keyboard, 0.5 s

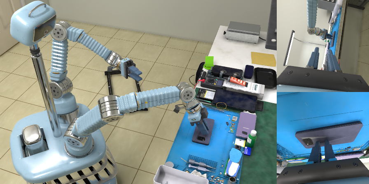R 275 1013 977, 44 88 -15, 32 0 95, 16. L -22 920 1277, 64 -1 -77, 0 100 -1, 26. Camera 1040, -2 63 78, 100 3 0

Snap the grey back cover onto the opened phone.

R> d2 f12 L> a1
